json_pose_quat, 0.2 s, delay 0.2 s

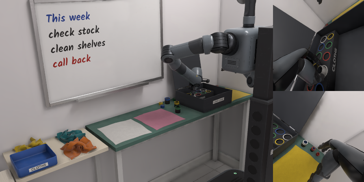R 424 -362 196, 0 0 -100, 100 0 0, 96, tips 17 -13 122, 29 106 123, 6 107 125, -18 107 121. L 469 5 75, 19 9 -98, -70 71 -7, 13, tips 18 -25 123, 25 -65 125, 6 -45 63, -14 -43 56. Base. Camera -890 1463 740, 78 -54 -30, -58 -81 -5
{"right": {"position": [0.424, -0.362, 0.196], "rotation": [0.000, -0.707, -0.707, 0.000], "gripper": 0.096, "thumb": [0.017, -0.013, 0.122], "index": [0.029, 0.106, 0.123], "middle": [0.006, 0.107, 0.125], "ring": [-0.018, 0.107, 0.121]}, "left": {"position": [0.469, 0.005, 0.075], "rotation": [0.104, -0.378, 0.920, 0.006], "gripper": 0.013, "thumb": [0.018, -0.025, 0.123], "index": [0.025, -0.065, 0.125], "middle": [0.006, -0.045, 0.063], "ring": [-0.014, -0.043, 0.056]}, "base": [0.000, 0.000, 0.000]}

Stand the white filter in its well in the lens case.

{"right": {"position": [0.423, -0.362, 0.196]}, "left": {"position": [0.470, 0.005, 0.073], "gripper": 0.000, "thumb": [0.019, -0.037, 0.120], "index": [0.024, -0.053, 0.121], "ring": [-0.013, -0.043, 0.056]}}
